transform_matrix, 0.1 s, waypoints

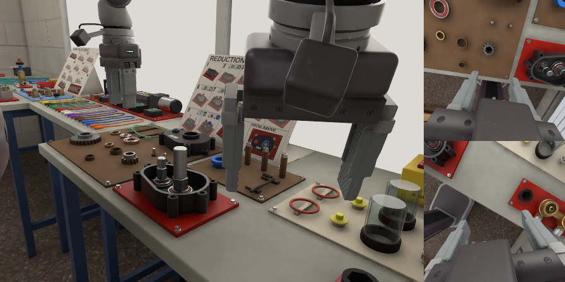R 308 -431 1057, 23 20 -95, 65 -76 0, 94. L 398 63 1047, 0 -1 -100, -1 -100 1, 56. Base. Camera 82 -561 1168, 66 69 -30, 73 -69 3
right matrix: 0.722 0.653 0.229 0.308 0.623 -0.758 0.195 -0.431 0.301 0.001 -0.954 1.057; gripper: 0.094
left matrix: 1.000 -0.008 -0.002 0.398 -0.008 -1.000 -0.013 0.063 -0.001 0.013 -1.000 1.047; gripper: 0.056
base: 0.000 0.000 0.000

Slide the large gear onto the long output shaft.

right matrix: 0.722 0.654 0.225 0.308 0.623 -0.757 0.198 -0.431 0.300 -0.002 -0.954 1.057
left matrix: 0.999 -0.038 -0.002 0.399 -0.038 -0.999 -0.004 0.116 -0.002 0.004 -1.000 1.047
